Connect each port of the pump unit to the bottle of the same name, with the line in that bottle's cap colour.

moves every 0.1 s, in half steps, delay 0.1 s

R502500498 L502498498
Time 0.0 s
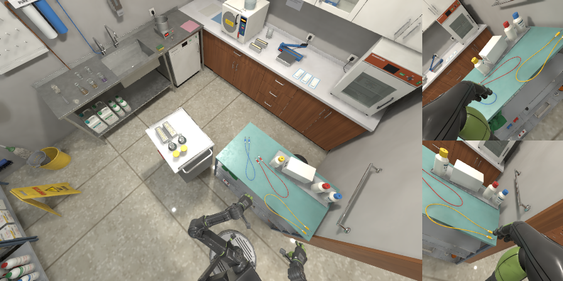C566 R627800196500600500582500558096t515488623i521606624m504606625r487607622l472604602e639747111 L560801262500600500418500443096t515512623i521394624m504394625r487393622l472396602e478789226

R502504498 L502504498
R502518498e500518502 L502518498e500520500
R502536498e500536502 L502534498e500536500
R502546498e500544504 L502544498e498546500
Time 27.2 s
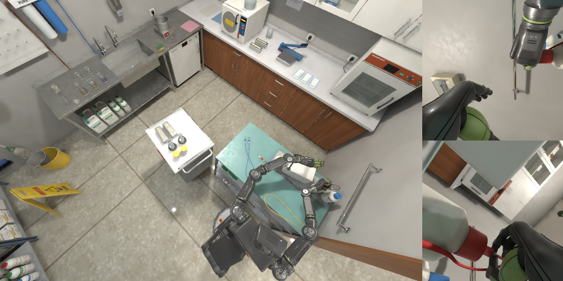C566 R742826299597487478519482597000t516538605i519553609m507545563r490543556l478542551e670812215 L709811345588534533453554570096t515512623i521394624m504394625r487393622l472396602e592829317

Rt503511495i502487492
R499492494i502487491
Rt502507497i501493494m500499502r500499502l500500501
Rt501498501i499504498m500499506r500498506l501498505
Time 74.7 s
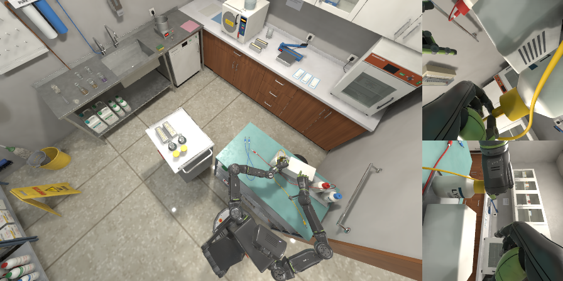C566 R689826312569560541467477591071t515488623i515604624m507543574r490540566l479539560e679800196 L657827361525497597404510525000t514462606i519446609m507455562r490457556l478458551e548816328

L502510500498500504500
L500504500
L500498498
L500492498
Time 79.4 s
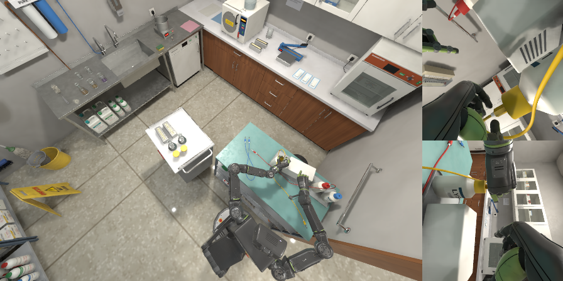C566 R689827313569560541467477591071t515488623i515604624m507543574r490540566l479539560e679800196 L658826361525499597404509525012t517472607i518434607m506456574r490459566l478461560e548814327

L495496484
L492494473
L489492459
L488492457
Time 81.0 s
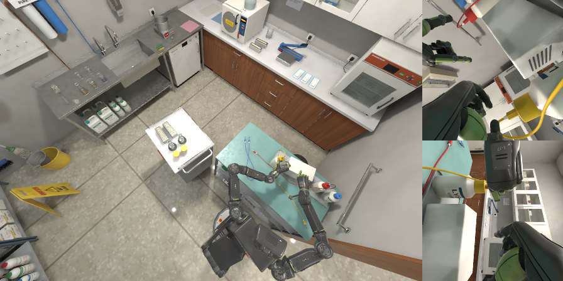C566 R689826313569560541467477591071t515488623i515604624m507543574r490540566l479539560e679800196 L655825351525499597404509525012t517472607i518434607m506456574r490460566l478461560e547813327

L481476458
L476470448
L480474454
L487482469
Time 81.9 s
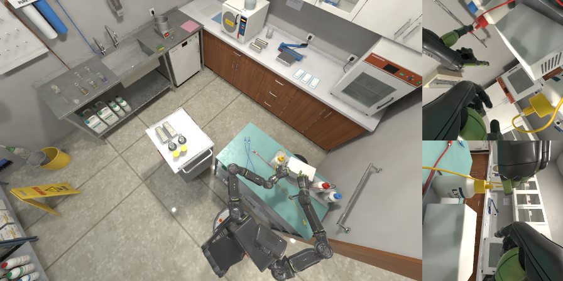C566 R689827313569560541467477591071t515488623i515604624m507543574r490540566l479539560e679800196 L650819339526499597404509525012t517472607i518434607m506456574r490460566l478461560e544810326

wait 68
R499490488502502504500
R498478478501504508500 L500498496
R495462461501508516500 L503498488496498500500e512488497
R493448445502512522500 L508500477490496499500
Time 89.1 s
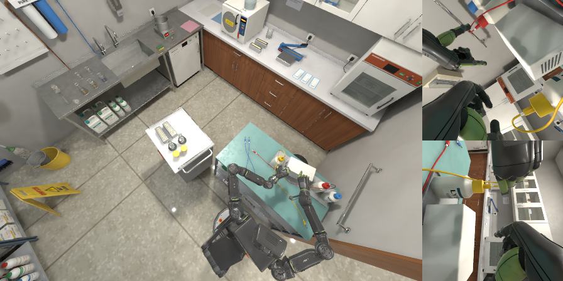C566 R689825311568562540469475592071t515488623i515604624m507543574r490540566l479539560e679799194 L650819339526499597404509525012t517472607i518434607m506456574r490460566l478461560e545810326

R494436433502516526500 L517506459482494499500
R494432429502516530500 L527512446474494498500
R494430427502516530500 L531514436468492495500
R494432427502516528500 L532514434466490495500e574474482
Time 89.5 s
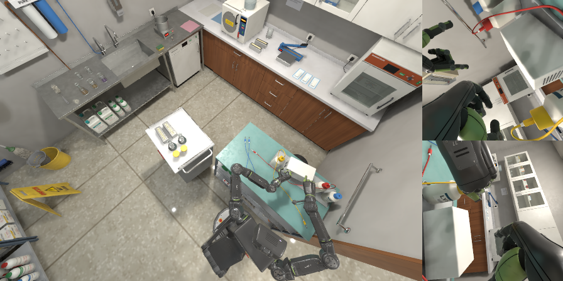C566 R687812297559574534484469594071t515488623i515604624m507543574r490540566l479539560e680792184 L653821331522512597403513521012t517472607i518434607m506456574r490460566l478461560e554806325

R496432425502516526500 L534514433464490497500
R498432424502516528500 L534512431464490497500
R500434424502516530500 L534514431464490497500
R504438424502516530500 L532516434466490495500
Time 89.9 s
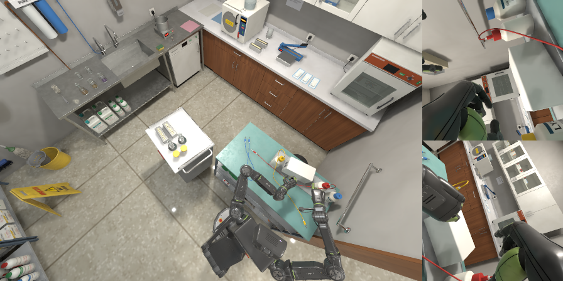C566 R686798281545584529502467594071t515488623i515604624m507543574r490540566l479539560e679787172 L661826317516537591402520508012t517472607i518434607m506456574r490460566l478461560e570802321

R506440422502516528500 L534516435464492495500e562498473
R508444424502516526500 L534514435466492495500e557496471
R513446421502516528500 L532516434464490497500e557502471
R517450419500514528500 L531516436464492497500e554510472
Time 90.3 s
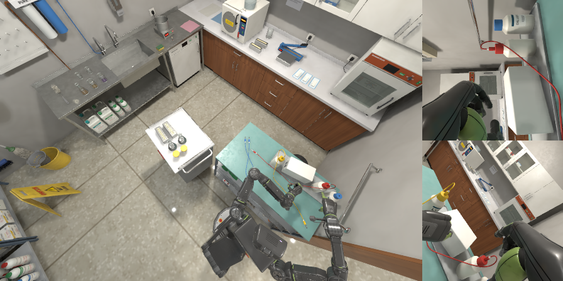C566 R687786264529592526521468592071t515488623i515604624m507543574r490540566l479539560e678784162 L669831302511560579403524495012t517472607i518434607m506456574r490460566l478461560e584801314

R520454423500514524500 L533514437466492495500e550512472
R520462431500512520500 L531516436466490495500e549512470
R514472449501508514500 L529516436464490495500
R507482468499506508500 L531516438464492495500
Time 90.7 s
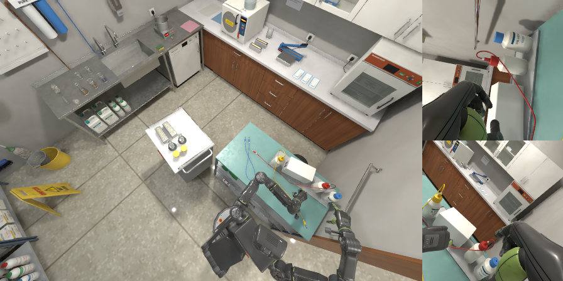C566 R691776247513596524536473589071t515488623i515604624m507543574r490540566l479539560e677783154 L676836287508579561405524481012t517472607i518434607m506456574r490460566l478461560e596803308

R501490486 L531518440464492495500
L529518440464492495500
L529518438466492495500
L529518438466492497500e533520471
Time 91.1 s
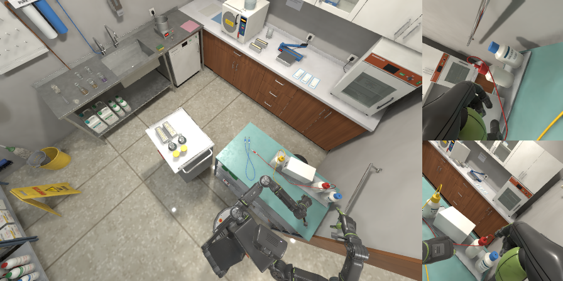C566 R693774243510597524539474588071t515488623i515604624m507543574r490540566l479539560e677783152 L684840272507592538407520469012t517472607i518434607m506456574r490460566l478461560e605808302

L529518438464492495500e531518470
L529520438464490495500
L531520436464492495500
L532522434464492495500
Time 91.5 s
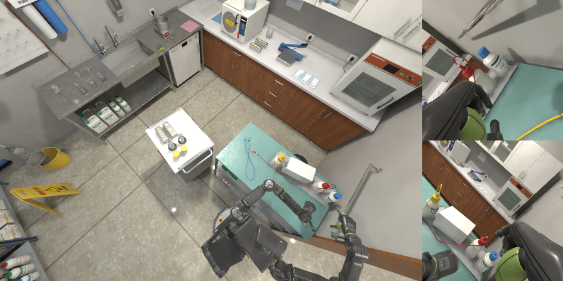C566 R692774243510597524539474588071t515488623i515604624m507543574r490540566l479539560e677783152 L691845257508599513410513458012t517472607i518434607m506456574r490460566l478461560e613813295

L531526436464492495500e522528474
L529534440466492495500e518514475
L522542452472492496500e512502481
L515546465482496499500e505496488
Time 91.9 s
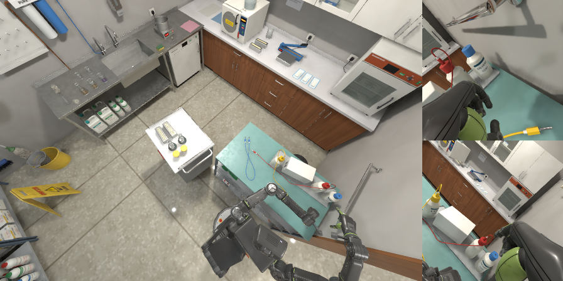C566 R693774243510597524539474588071t515488623i515604624m507543574r490540566l479539560e677783152 L699852242511598487414503450012t517472607i518434607m506456574r490460566l478461560e618819289

L508540481490498499500e503494492
L503530492e502496494
L498516498e502504498
hold
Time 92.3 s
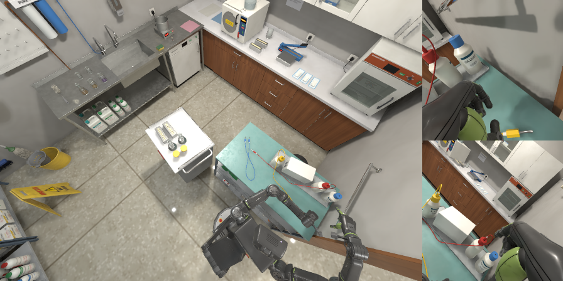C566 R693774243510597524539474588071t515488623i515604624m507543574r490540566l479539560e677783152 L702861236513597478415499447012t517472607i518434607m506456574r490460566l478461560e619818287

hold
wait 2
R496498502
R494498503 L496498504
L496498506
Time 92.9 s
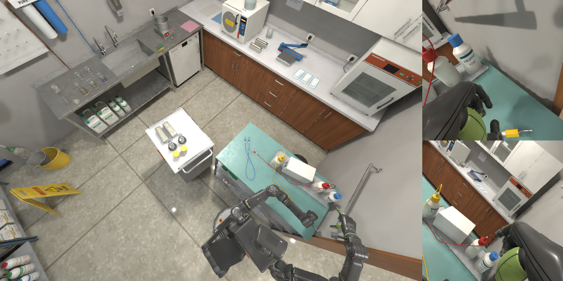C566 R692774243510597524539474588071t515488623i515604624m507543574r490540566l479539560e677783152 L702862236513597478415499447012t517472607i518434607m506456574r490460566l478461560e619818287

L496498504
R496496502
hold
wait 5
L496504500500504500500
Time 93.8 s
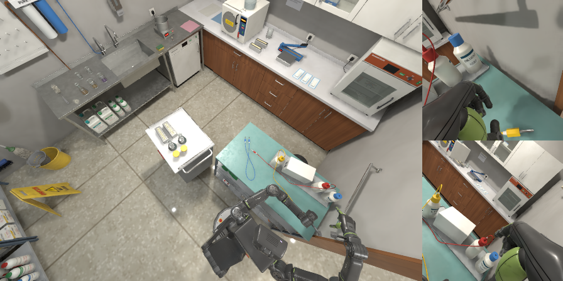C566 R692774243510597524539474588071t515488623i515604624m507543574r490540566l479539560e677783153 L702862237513597478415499447012t517472607i518434607m506456574r490460566l478461560e619819287

L492512497500510500500
L488526495500518498500
L485538493500524498500
L483546493500530500500
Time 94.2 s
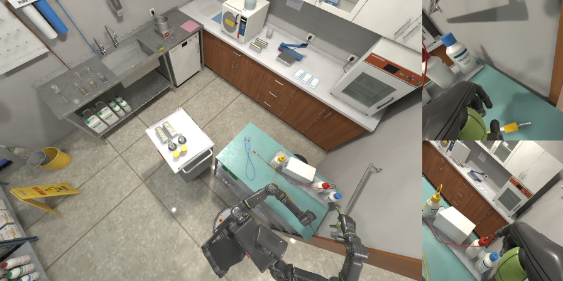C566 R692774243510597524539474588071t515488623i515604624m507543574r490540566l479539560e677783153 L700866236511597477410500456012t517472607i518434607m506456574r490460566l478461560e618821290

L483550491500532500500
L487542493498524500500
L490530495498514500500
L494520500e498510504
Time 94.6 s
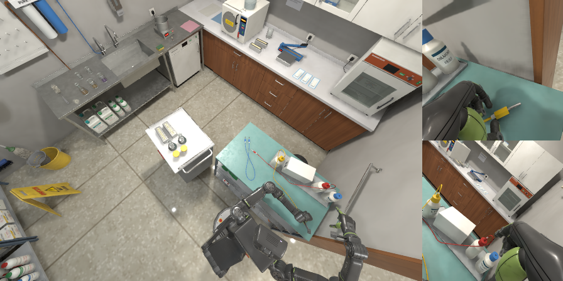C566 R692774243510597524539474588071t515488623i515604624m507543574r490540566l479539560e677783153 L697877234506597475403500475012t517472607i518434607m506456574r490460566l478461560e616828294

L496514500e500504500
L496510500e500504500
L496510500
L498508502
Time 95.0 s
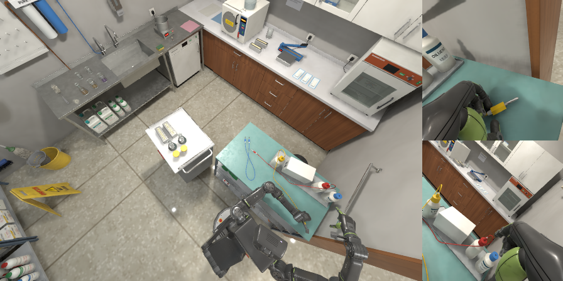C566 R692774243510597524539474588071t515488623i515604624m507543574r490540566l479539560e677783153 L697880233506597475403500476012t517472607i518434607m506456574r490460566l478461560e616830294

L498506502
hold
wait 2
L500500502t499500501
L500494504
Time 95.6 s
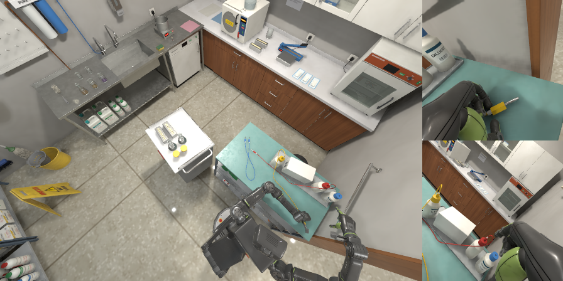C566 R692774243510597524539474588071t515488623i515604624m507543574r490540566l479539560e677783153 L697880234506596475403500476012t518472606i518434607m506456574r490460566l478461560e616831294

L502494504
L501496506500500498500
L498502504
L496508502
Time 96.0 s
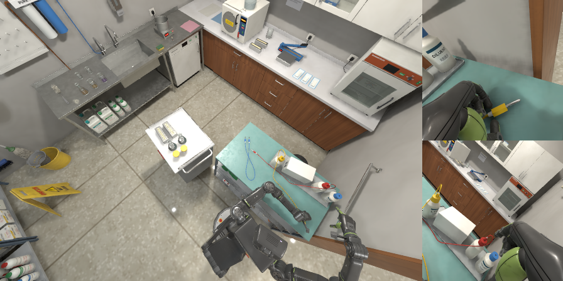C566 R692774243510597524539474588071t515488623i515604624m507543574r490540566l479539560e677783153 L698880234506597475403500476012t517472607i518434607m506456574r490460566l478461560e616830295

hold
L498506500
Lt500501501
Lt500501501
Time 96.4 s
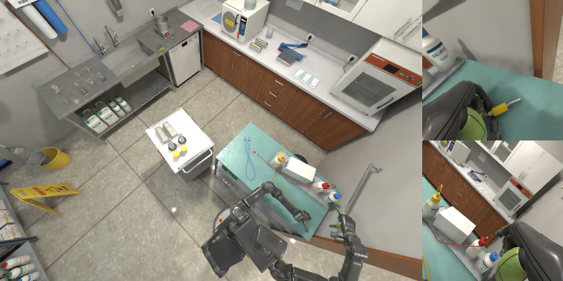C566 R692774243511597524539474588071t515488623i515604624m507543574r490540566l479539560e677783153 L698880235507597475403500476011t517471606i518434607m506456574r490460566l478461560e615831295

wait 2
L498500500t500496501i500505500
L498498500
L498496500i500505500
Lt500498500i501505500
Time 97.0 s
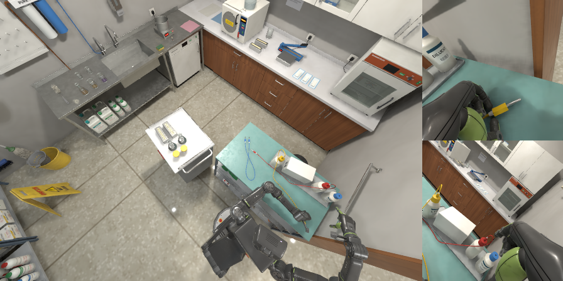C566 R692774243510597524539474588071t515488623i515604624m507543574r490540566l479539560e677783153 L698880235506597475403500476007t518469606i518437608m506456574r490460566l478461560e616831295

Lt500498500i501505500
L496498500t500498500i501505500
Lt500497500i499500500
Lt500497500i499499500
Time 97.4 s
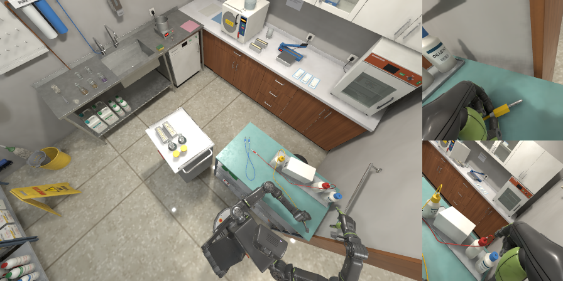C566 R692774243510597524539474588071t515488623i515604624m507543574r490540566l479539560e677783153 L698880235507597475403500476002t517466607i519443608m506456574r490460566l478461560e615831295

Lt500497500
L498496500t500497500
L498486500t500501499i500501499
L498472502t501498498i501505498m500500499r500500498l501499499
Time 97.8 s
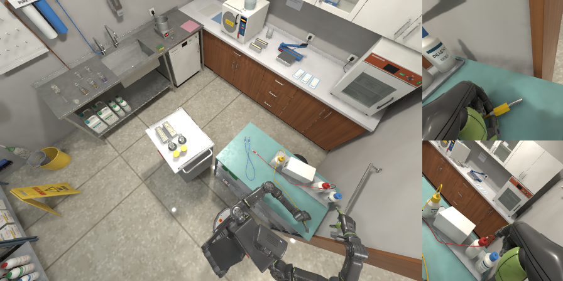C566 R692774243510597524539474588071t515488623i515604624m507543574r490540566l479539560e677783153 L698880235507597475403500476000t517463607i518442608m506456574r490460566l478461560e615831295

L493454507t501495496i502508496m500500497r500500497l501499497
L489442515500498500500t501495497i501505497m500500497e491464509
L480440528496484500500t500495498i500505498m500500497r500500497l501500497
L470442544494470500500t500495498i500505498m500500497r500500497
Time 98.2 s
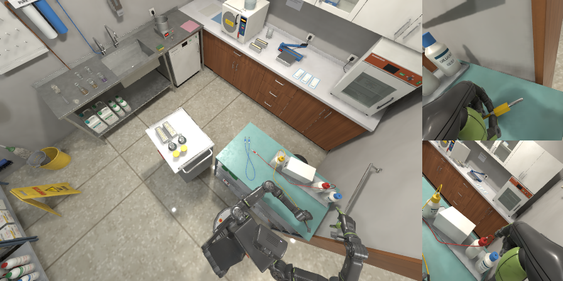C566 R692774243510597524539474588071t515488623i515604624m507543574r490540566l479539560e677783153 L697871236507597475403500475000t518463605i519445607m506456572r490460564l479460557e614826296

R496498502 L463446557494464500500i501505498m500500497l500500498
L458452567492464499500t501492496i502507496m500500497r500500497l500500498
L456458569492464499500t501491496i502508496m500500497l500500498e459476539
L456460567494464501500t501489495i501509495m500500497r500499497l500499498e459470533
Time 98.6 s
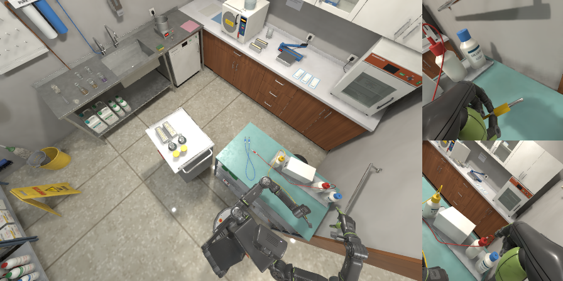C566 R692774243510597524539474588071t515488623i515604624m507543574r490540566l479539560e677783153 L690860248514595472412499452000t518463606i519445607m506456568r490460560l479460555e607820304

L457460565494464501500t501488494i501511494m500500497l500499498
L457460563492464499500t502487493i502512493m500500497r500499498
L459460563492464499500m500499498r500499498l500499498
L458462565494464500500i503512493
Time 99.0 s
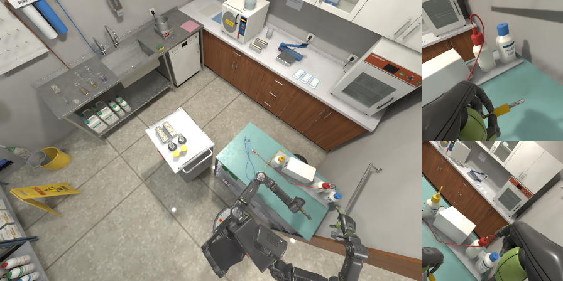C566 R692774243510597524539474588071t515488623i515604624m507543574r490540566l479539560e677783153 L680851262522593472429496430000t517462606i519445607m506456564r490459557l478459552e597815311

L457466565494464501500r500498499
L457466565492464501500e458480521
L455466564492464499500e454480520
L454468566494462500500t501489494i502511494
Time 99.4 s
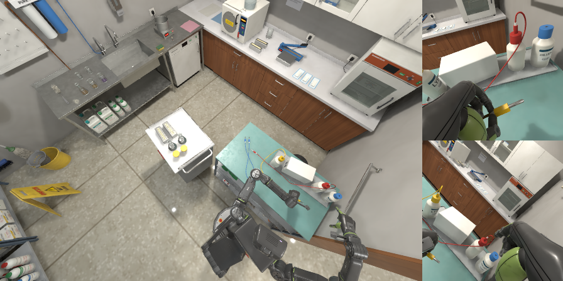C566 R692774243510597524539474588071t515488623i515604624m507543574r490540566l479539560e677783153 L672844276530592474451491413000t517462606i519445607m506455563r490457556l478458551e588811316

L452470566494462500500t501490495i502509495
L453470564494464498500t501491496i501508496
L452472566494464496500t501494497i500506497
L450474566495464494500
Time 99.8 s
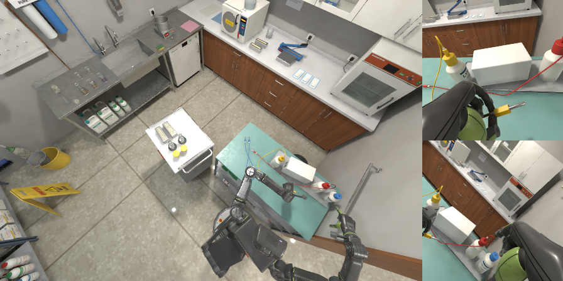C566 R692774243510597524539474588071t515488623i515604624m507543574r490540566l479539560e677783153 L662837291538590479477487403000t517462606i519445608m506455563r490457556l478459551e578809320

L450474566497464492500e449494514
L448476566497464492500e449494512
L448478566497464492500e451496510
L448480568497464492500e445486505
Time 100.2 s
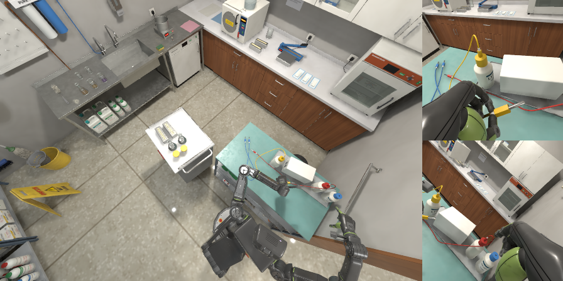C566 R692774244510597524539474588071t515488623i515604624m507543574r490540566l479539560e677783153 L651832306548587487504484401000t517462606i520445608m506455563r490457556l478459551e567808324

L448482568497464494500e446486504
L448482566497464492500
L446484566497464492500
L446484570497464492500
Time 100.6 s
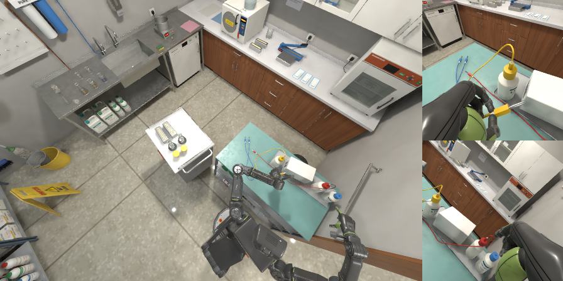C566 R692774244510597524539474588071t515488623i515604624m507543574r490540566l479539560e677783153 L640828322555584499530480407000t517462606i520445608m506455563r490457556l478459551e555807325

L448486572497464492500
L450490570497464492500
L454494568497464492500e470504500
L458498567497464492500
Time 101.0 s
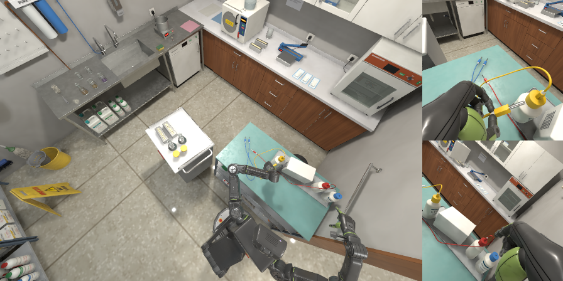C566 R692774244510597524539474588071t515488623i515604624m507543574r490540566l479539560e677783153 L628826338558580512553474419000t517462606i520445608m506455563r490457556l478459551e546810326

L464502565497464492500
L470510566497464492500
L474518568497464494500
L478524572494466496500
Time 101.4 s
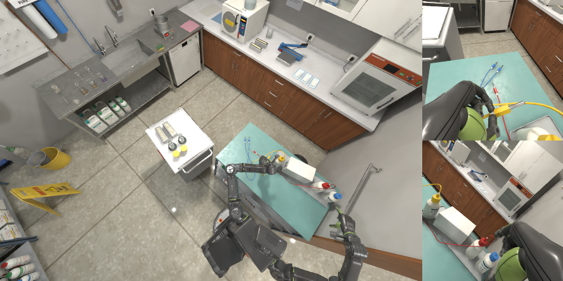C566 R692774244511597524539474588071t515488623i515604624m507543574r490540566l479539560e677783153 L620827354558577526571468437000t517462606i520445608m506455563r490457556l478459551e542812326

L483536579490468497500
L491548582490468499500t501493496i500507496
L501558580490470499500t502491495i501508495e534506503
L512566577490472499500t502490495i502510495e546506502
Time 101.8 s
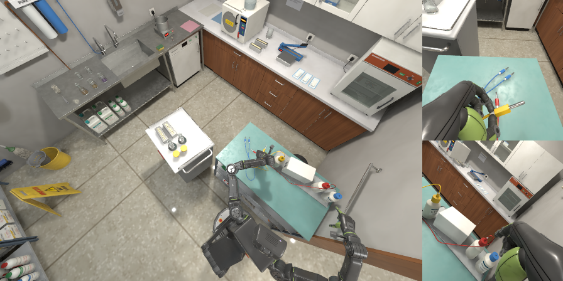C566 R692774244511597523539474588071t515488623i515604624m507543574r490540566l479539560e677783153 L616835372552578535584463460000t517462606i519445608m506455563r490457556l478459551e545815327

L516568572490474499500t502489494i502511494e556516501
L516572570490476499500t502487493i502512493
L518572570492478499500t502486492i500513492
L517572564494480500500
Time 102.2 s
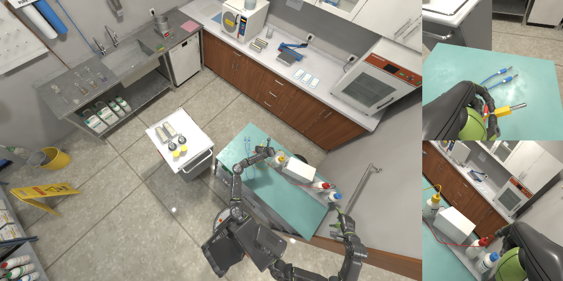C566 R692774244511597523539474588071t515488623i515604624m507543574r490540566l479539560e677783153 L618852390544581538590460481000t517462606i520446608m506455563r490457556l478459551e558818328

L512568545496486500500
L508556527498494500500
L505530512
hold
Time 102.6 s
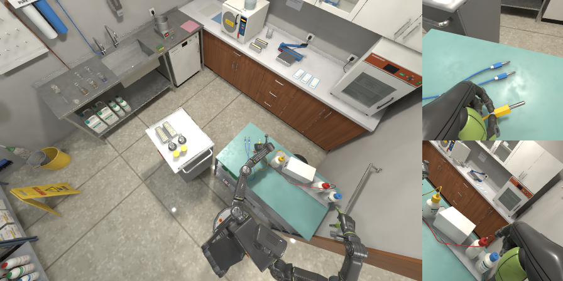C566 R692774244511597523539474588071t515488623i515604624m507543574r490540566l479539560e677783153 L620867401540583539591460493000t517462606i520446608m506455563r490457556l478459551e573824326

L500496496t502490495i501509495
Lt501493497i500506497m500500499
hold
L500508500
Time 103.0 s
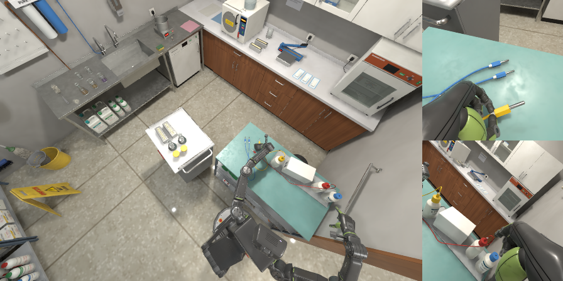C566 R692774244511597524539474588071t515488623i515604624m507543574r490540566l479539560e677783153 L621869402540583539591459493000t517462606i519445608m506455563r490457556l478459551e573825325

L501530506
L501542506
L502534502
L500522500
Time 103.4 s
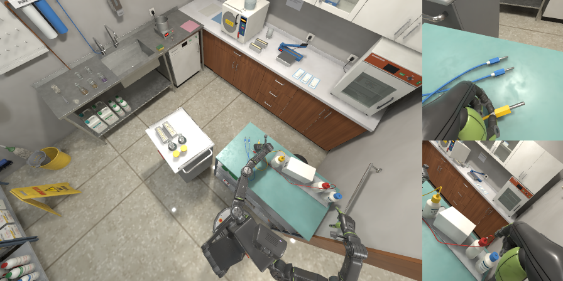C566 R692774244511597523539474588071t515488623i515604624m507543574r490540566l479539560e677783153 L621875403540583539591460493000t517462607i519445608m506455562r490457556l478459551e575828325

L498512498
L498506496
hold
L498498498
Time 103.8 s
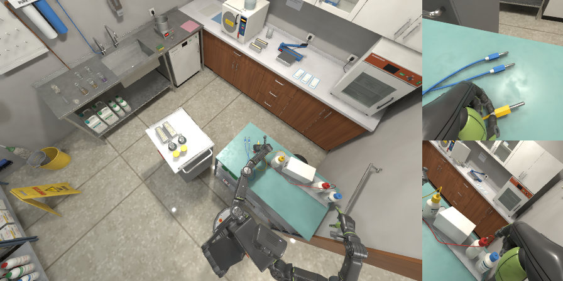C566 R692774244511597523539474588071t515488623i515604624m507543574r490540566l479539560e677783153 L621879403540583539591460493000t517462607i519445608m506455562r490457556l478459551e575830325

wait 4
L500496496
L500496494
hold
hold
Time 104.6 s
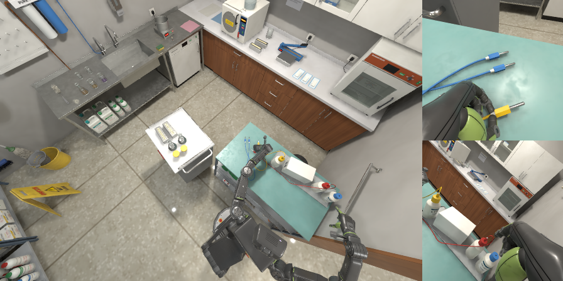C566 R692774244511597523539474588071t515488623i515604624m507543574r490540566l479539560e677783153 L621879403540583539591460493000t517462607i519445608m506455562r490457556l478459551e575830325

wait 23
Lm500500501
L500496498t502497497i501503497m500501503r500501502l500501501
L500494498t501504499i500495499m500502507r500501504l501502505
Lt501509500i499490499m500501510r500503507l501503506
L498494498t500509501i499490500r500502507l501501506
